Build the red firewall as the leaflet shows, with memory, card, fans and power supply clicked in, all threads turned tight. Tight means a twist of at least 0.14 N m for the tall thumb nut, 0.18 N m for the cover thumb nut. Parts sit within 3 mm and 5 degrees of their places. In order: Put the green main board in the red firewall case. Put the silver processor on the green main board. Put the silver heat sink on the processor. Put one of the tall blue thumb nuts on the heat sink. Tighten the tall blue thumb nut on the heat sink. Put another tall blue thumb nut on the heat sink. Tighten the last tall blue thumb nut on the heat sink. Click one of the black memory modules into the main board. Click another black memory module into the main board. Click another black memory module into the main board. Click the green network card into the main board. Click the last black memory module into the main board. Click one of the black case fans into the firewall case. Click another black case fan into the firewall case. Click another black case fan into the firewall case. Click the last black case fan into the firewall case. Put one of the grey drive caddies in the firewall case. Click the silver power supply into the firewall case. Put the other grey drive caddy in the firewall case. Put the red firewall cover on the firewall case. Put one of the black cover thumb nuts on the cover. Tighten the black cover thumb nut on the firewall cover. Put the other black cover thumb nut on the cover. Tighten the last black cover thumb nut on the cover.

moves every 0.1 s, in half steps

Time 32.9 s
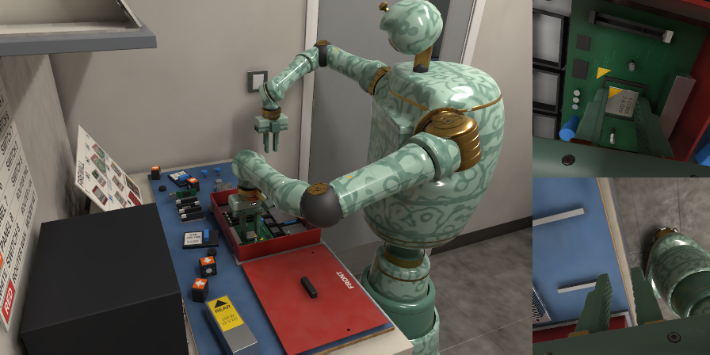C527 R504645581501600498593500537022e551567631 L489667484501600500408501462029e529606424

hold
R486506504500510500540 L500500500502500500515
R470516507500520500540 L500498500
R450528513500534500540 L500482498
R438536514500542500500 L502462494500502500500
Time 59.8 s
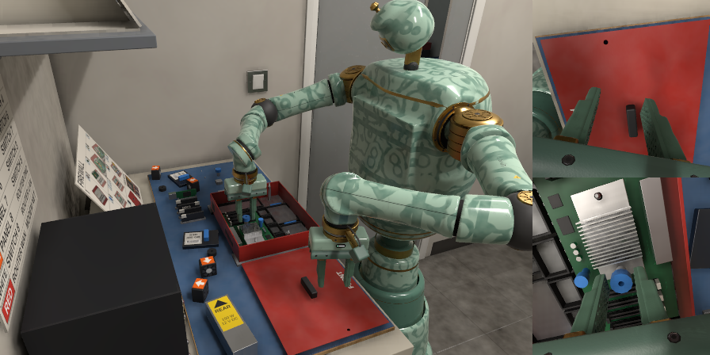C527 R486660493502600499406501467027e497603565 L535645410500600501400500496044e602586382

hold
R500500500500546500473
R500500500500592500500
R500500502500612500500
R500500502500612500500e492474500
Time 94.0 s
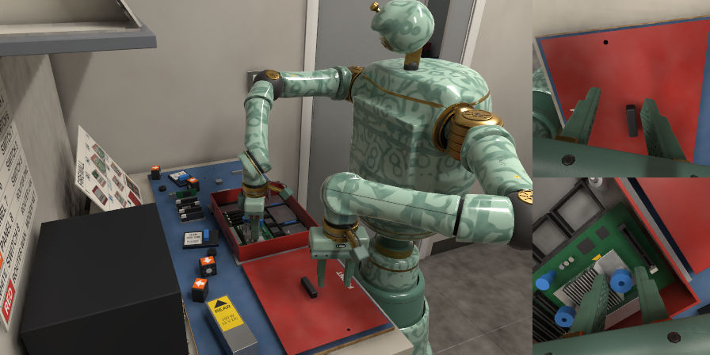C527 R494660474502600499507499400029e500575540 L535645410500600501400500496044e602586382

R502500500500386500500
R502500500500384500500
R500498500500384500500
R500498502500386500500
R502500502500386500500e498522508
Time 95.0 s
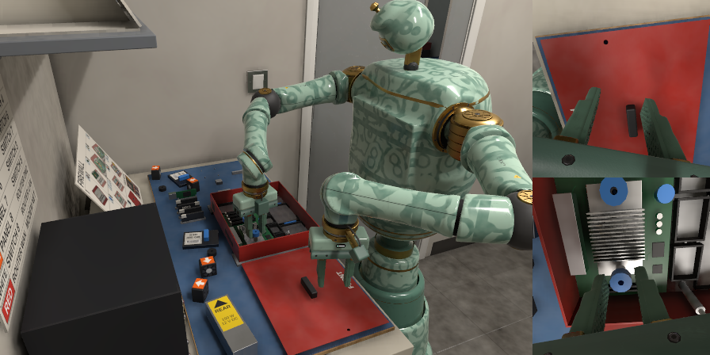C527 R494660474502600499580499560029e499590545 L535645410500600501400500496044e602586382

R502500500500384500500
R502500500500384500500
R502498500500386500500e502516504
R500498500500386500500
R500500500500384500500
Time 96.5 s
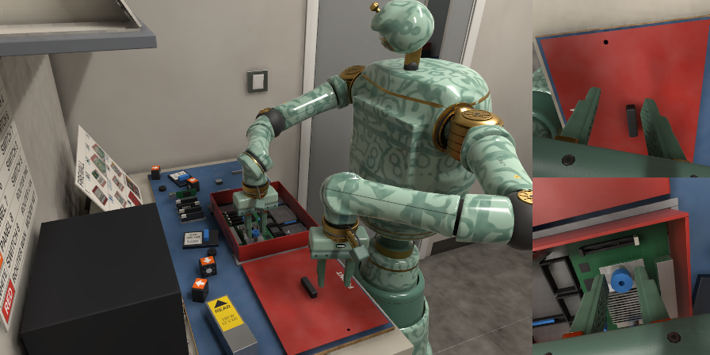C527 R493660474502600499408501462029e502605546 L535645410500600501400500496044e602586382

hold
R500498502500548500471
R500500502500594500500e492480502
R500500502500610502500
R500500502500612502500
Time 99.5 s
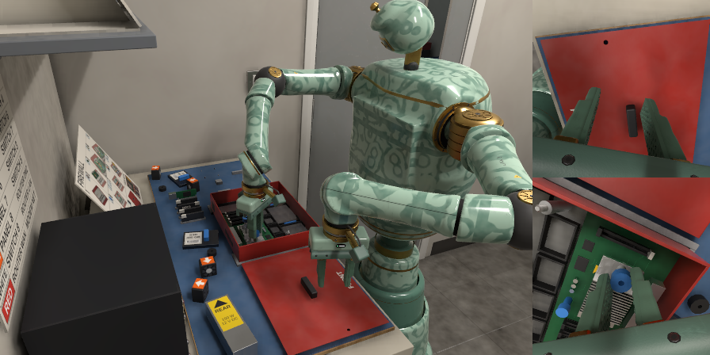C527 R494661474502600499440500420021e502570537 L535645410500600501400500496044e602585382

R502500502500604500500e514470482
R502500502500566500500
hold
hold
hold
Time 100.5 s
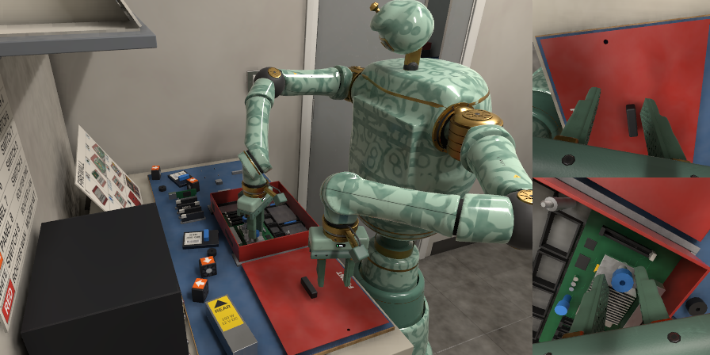C527 R494661474502600499462500407029e501573539 L535645410500600501400500496044e602586382

R500500500500388500500
R502498500500388500500
R500498500500390500500
R500500500500390500500
R502500500500388500500
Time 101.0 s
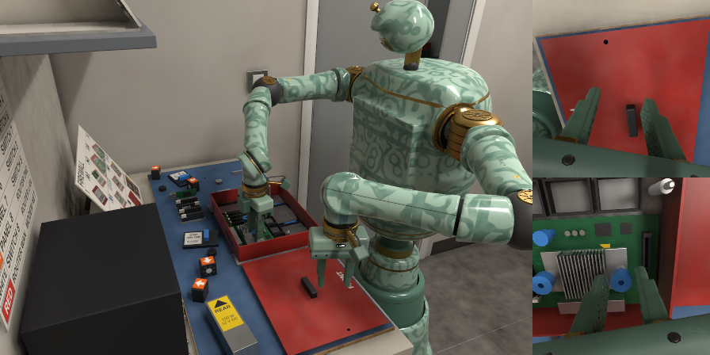C527 R494660474502600499561498421029e499580542 L535645410500600501400500496044e602586382

R502500502500388500500
R500500502500388500500e498520508
R500500500500388500500
R502498500500388500500
R502500500500390500500
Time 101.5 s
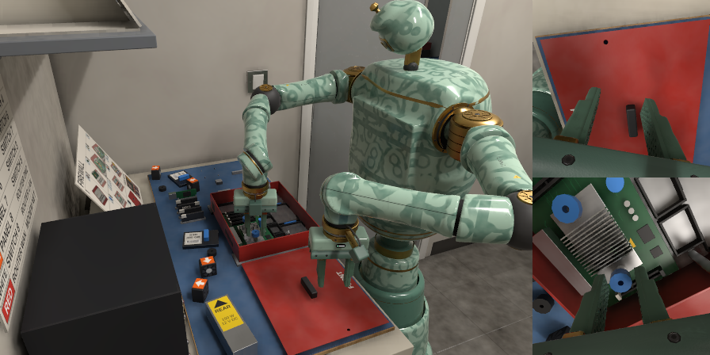C527 R494660474502600499599498513029e498587544 L535645410500600501400500496044e602586381

R500500500500390500500
R500500502500388500500
R502500502500388500500
R502498500500388500500
R500498500500390500500
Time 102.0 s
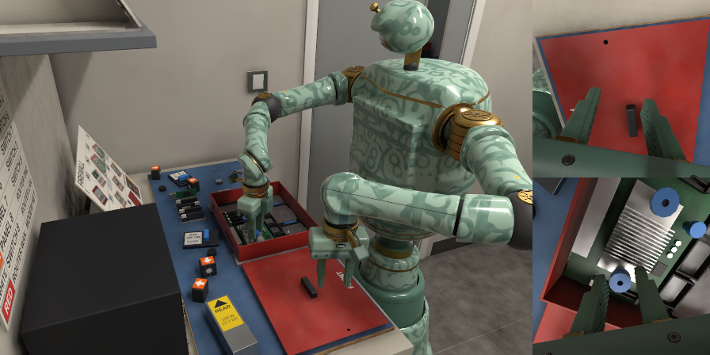C527 R494660474502600499539500592029e499594545 L535645410500600501400500496044e602586382

R500500500500388500500e504518502
R500500502500388500500
R502500500500390500500
R500500500500388500500
R500500500500388500500
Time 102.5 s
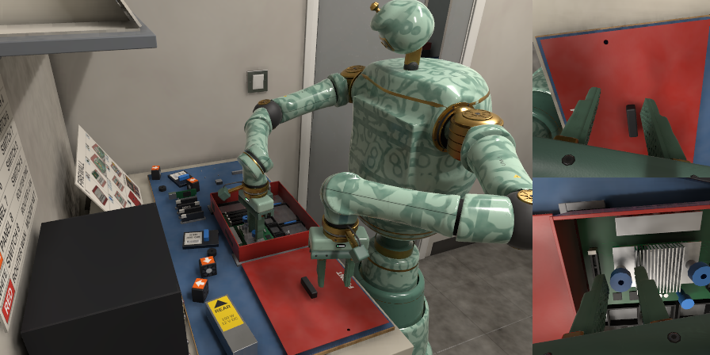C527 R494660474502600500440501580029e500599546 L535645410500600501400500496044e602586382

R502500500500388500500
R502500500500388500500
R500498502500390500500
R500498502500388500500
R500500500500396498500
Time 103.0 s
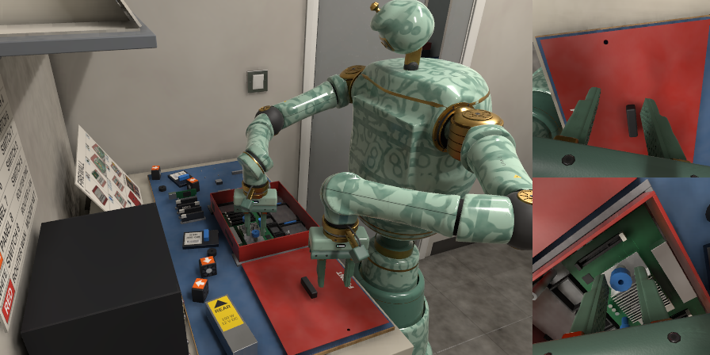C527 R493660474501600499401501488029e501604546 L535645410500600501400500496044e602586382

R502500500500434500500
hold
hold
hold
R500500500500546498471
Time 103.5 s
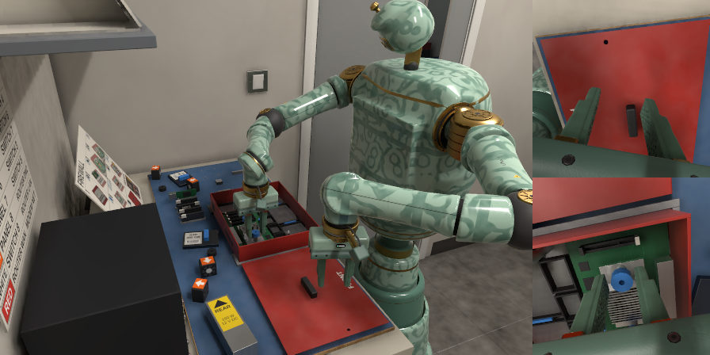C527 R494660474501600499408501460029e502606546 L535645410500600501400500496044e602586382

R500500500500592500500e494482500
R500500500500610500500
R500500500500612500500
R500500500500612502500
R500500500500612502500
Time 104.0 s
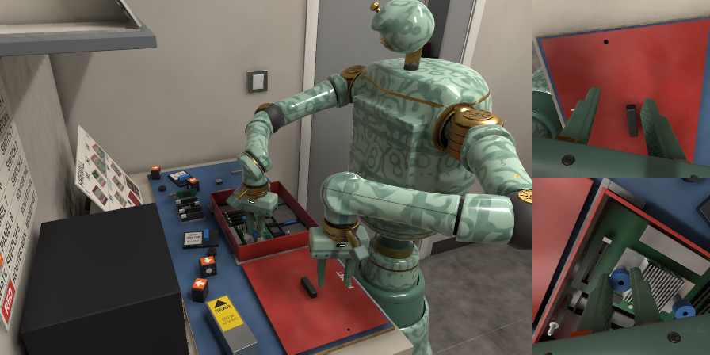C527 R494661474502600499415502552020e500601546 L535645410500600501400500496044e602586382

R500500500500610500500
R500500502500610502500e494476498
R500500502500610502500
R500500502500612500500
R500500502502612500500
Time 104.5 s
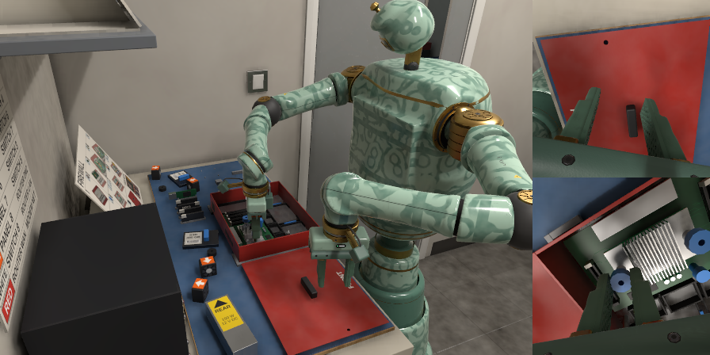C527 R494661474502600499501501600020e499596546 L535645410500600501400500496044e602586382

R500500502502612500500
R500500502500610500500
R500500502500612500500e496474494
R500500502502612500500
R500500502500610500500
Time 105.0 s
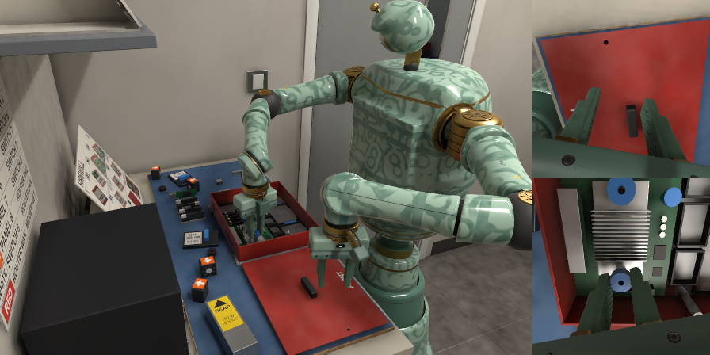C527 R494661474502600499587499549020e498590545 L536645410500600501400500496044e602586381

R502500502500610500500
R502500502502612500500
R502500502502612500500
R502500502500610500500e502470490
R502500502500610500500
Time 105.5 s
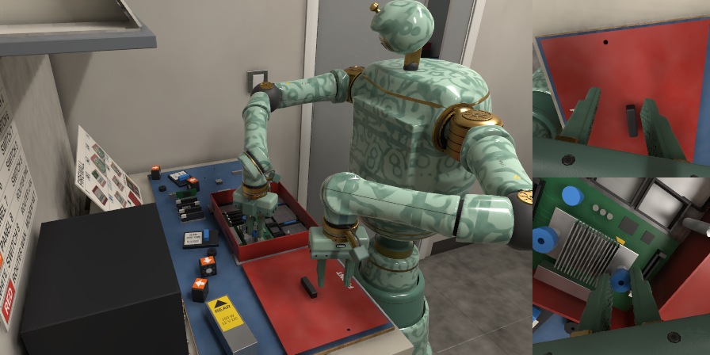C527 R494661474502600499586498450020e499583543 L535645410500600501400500496044e602586381

R502500502500612500500
R502500502500610500500
R502500502500610500500
R502500502500610500500e506472486
R502500502500612500500
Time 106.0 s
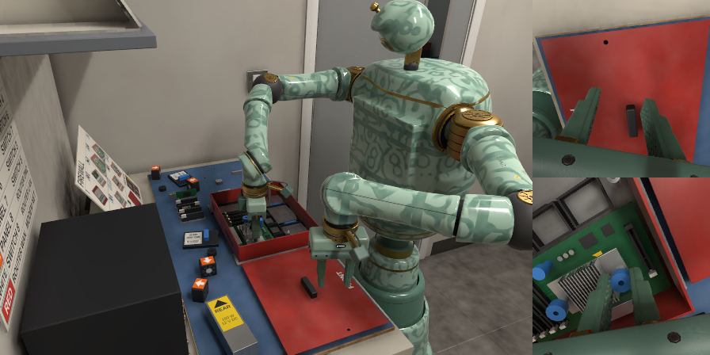C527 R494661474502600499500499400020e500576540 L535645410500600501400500496044e602586382

R502500502500612500500
R502500502500610500500e513468480
R502500502500612500500
R502500502500604500500
R502500502500564500500
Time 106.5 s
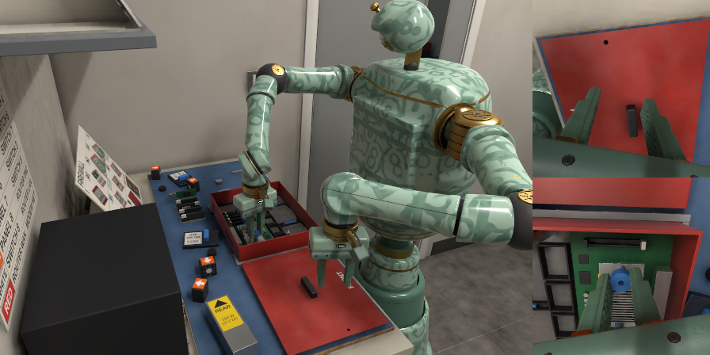C527 R494661474502600499415501448020e503568536 L535645410500600501400500496044e602586382

R502500500500524500500
hold
hold
R502498500500452500510
R502498500500406500509
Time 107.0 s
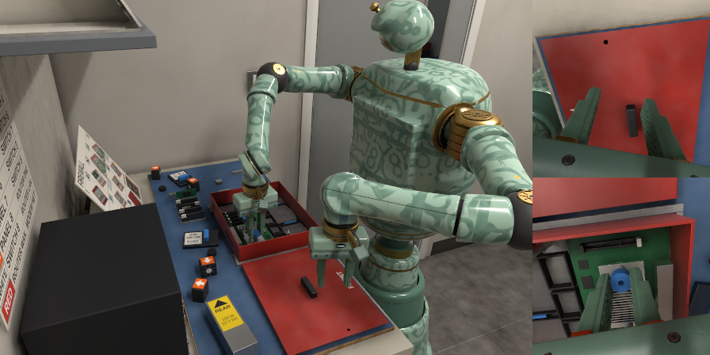C527 R494661474502600499416501446028e503568536 L535645410500600501400500496044e602586382

R502498502500388500500
R500500502500388500500
R500500500500390500500e492526512
R500498500500390500500
R500498500500390500500
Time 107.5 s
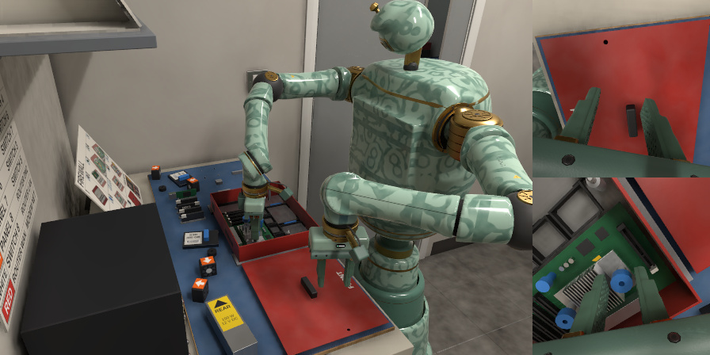C527 R494661474502600499504499400029e500576540 L535645410500600501400500496044e602586382

R500500500500390500500
R500500500500388500500
R500500500500388500500
R502500502500388500500
R502500502500388500500e500520506
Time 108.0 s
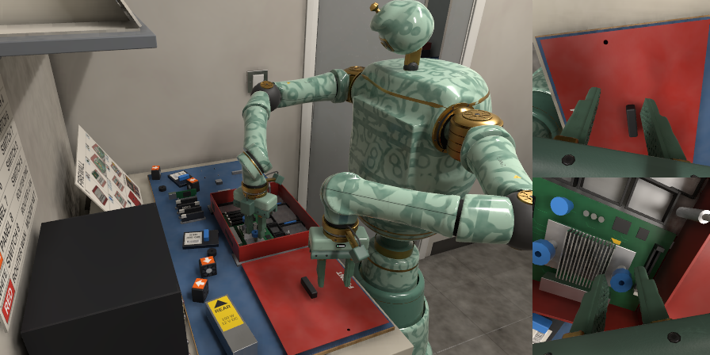C527 R494661474502600499589497454029e499584544 L535645410500600501400500496044e602586382

R502498500500390500500
R500500500500390500500
R500500500500390500500
R500500500500388500500
R502500502500388500500
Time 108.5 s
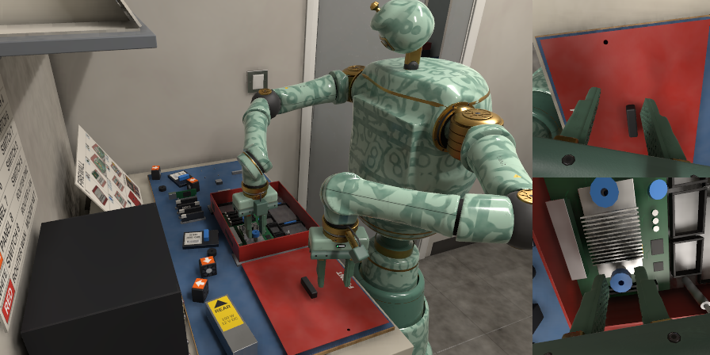C527 R494661474503600499585498553029e499590545 L535645410500600501400500496044e602585382

R502498500500388500500
R500498500498390500500
R500500500498390500500
R500500500500388500500
R502500500500388500500
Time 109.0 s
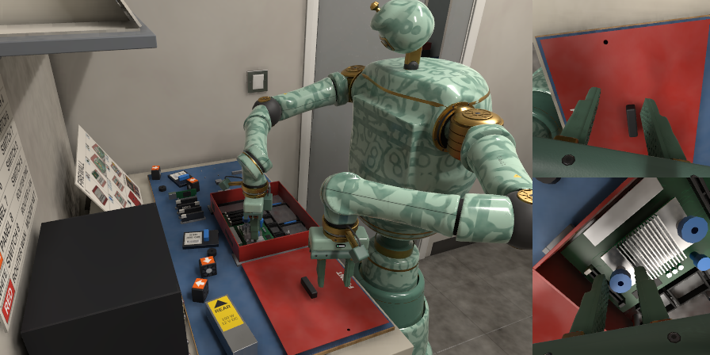C527 R494661474502600499497501600029e500597546 L535645410500600501400500496044e602585382

R502498500500388500500e502514502
R500500502500390502500
R500498502498390500500
R502500500500388500500
R500500500500388500500
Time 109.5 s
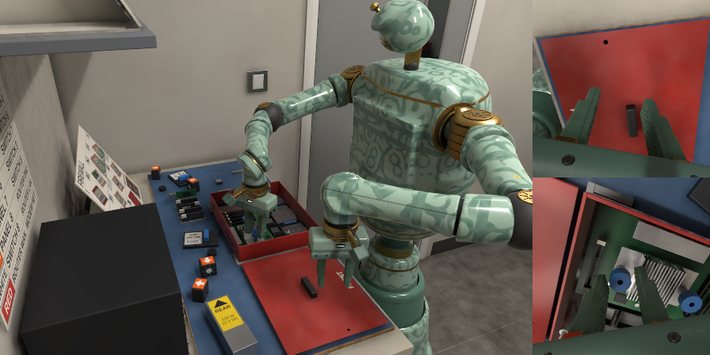C527 R494661474502600499412502548029e500601546 L535645410500600501400500496044e602586382

R500500500500388500500
R500498500500390500500
R502500500500398500500
R502500500500436500500
R502500500500476500500
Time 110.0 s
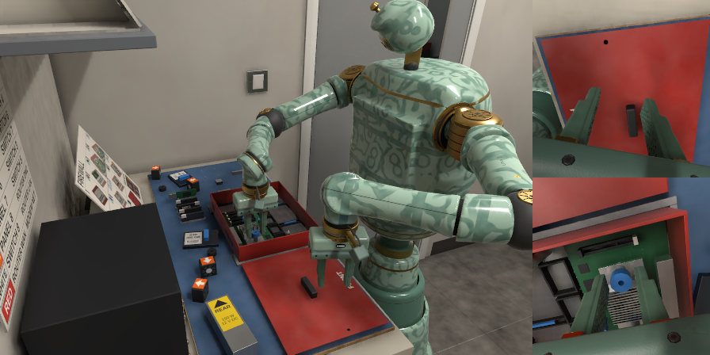C527 R493661474502600499408501462029e502606546 L535645410500600501400500496044e602586382

hold
R500498502
R500498502500508500472
R500500502500546500500
R502500500500588500500
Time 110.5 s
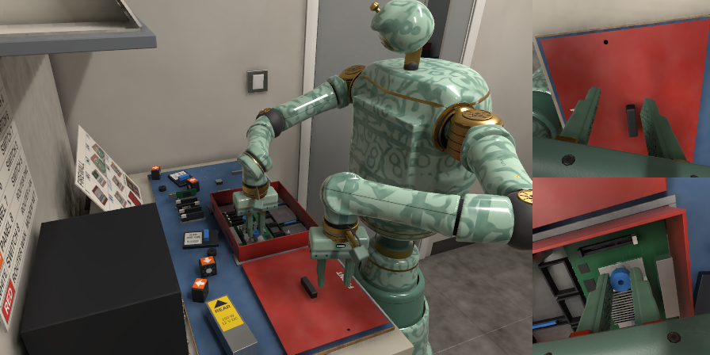C527 R493661474502600499404501473020e502605546 L535645410500600501400500496044e602586382

R502500500500608500500
R500500500500612500500
R500500500500612500500e494480500
R500500500500610500500
R500500500500612500500
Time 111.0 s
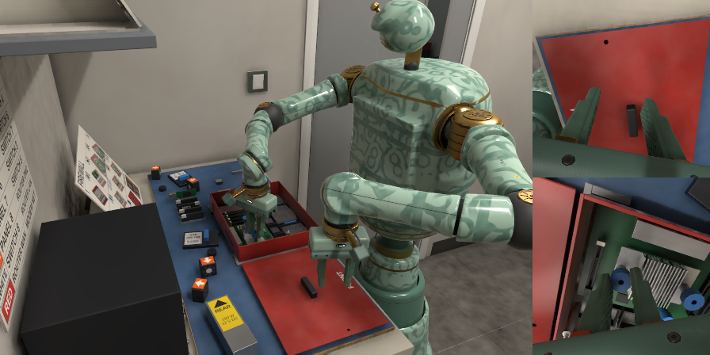C527 R494661474502600499427502568020e500600546 L536645410500600501400500496044e602586382

R500500500500612500500
R500500500500610502500
R500500500500610502500e496476498
R500500502500612500500
R500500502500612500500
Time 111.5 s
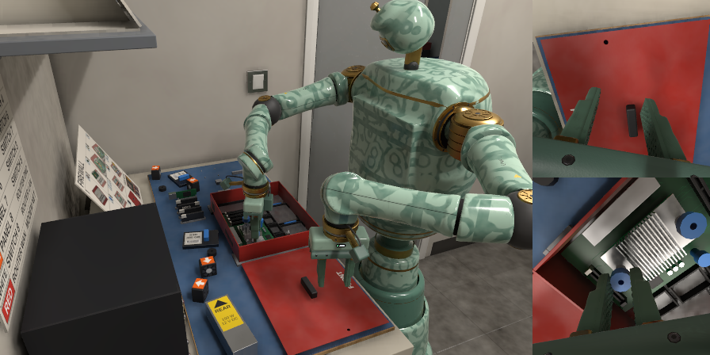C527 R494661474502600499522500597020e499595546 L535645410500600501400500496044e602585382

R500500502500610500500
R500500502500610500500
R500500502500612500500
R500500502502612500500e498472492
R500500502502612500500
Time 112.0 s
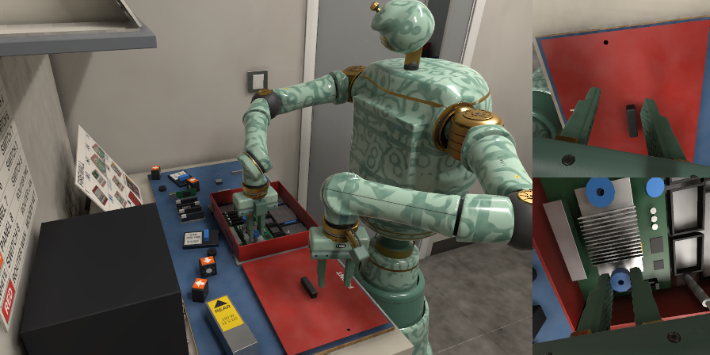C527 R494661474502600499595498530020e499589545 L535645410500600501400500496044e602586382

R500500502500612500500
R502500502500610500500
R502500502500610500500
R502500502500612500500e502472490
R502500502500612500500
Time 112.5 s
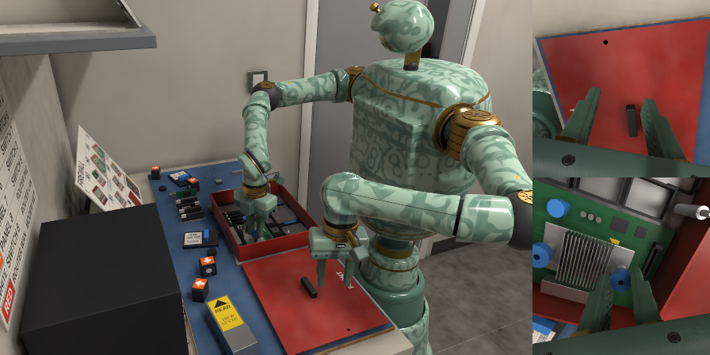C527 R494661474502600499574498433020e499582543 L535645410500600501400500496044e602586381

R502500502500610500500
R502500502500610498500
R502500502500610498500e506472486
R502500502500610500500
R502500502502612500500
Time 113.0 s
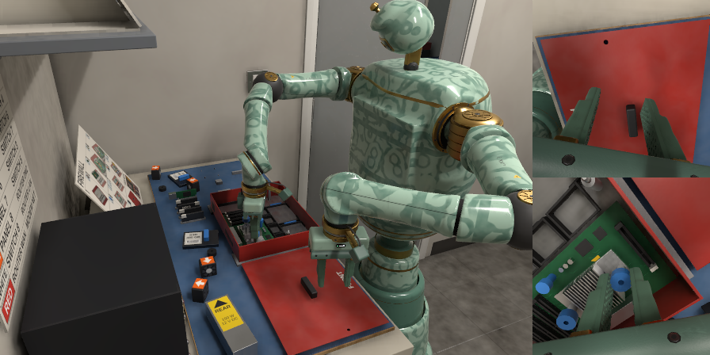C527 R494661474502600498480499402020e500575540 L535645410500600501400500496044e602586382

R502500502502612500500
R502500502500610500500
R502500502500602500500e515468478
R502500500502564500500
R502500500502524500500
